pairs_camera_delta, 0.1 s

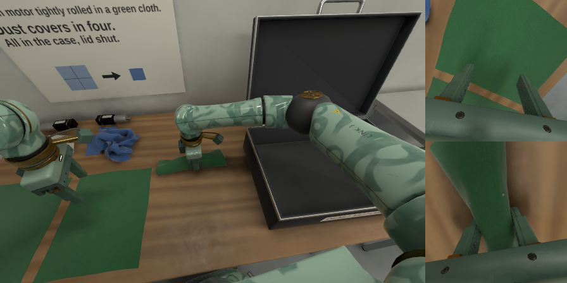R -65 75 601, 0 66 75, 16 74 -65, 43. L -341 113 411, 1 67 74, 40 68 -62, 66. Base. Head -14 49. Camera 522, 0 -66 -75

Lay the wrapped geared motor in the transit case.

R: position x=+0 y=+1 z=+0 rotation rx=+0.0 ry=-0.2 rz=+0.2 grip=-2 | L: position x=+0 y=+0 z=+0 | base forward=+0 left=+0 turn_left=+0.0 | head pan=+0.1 tilt=+0.0
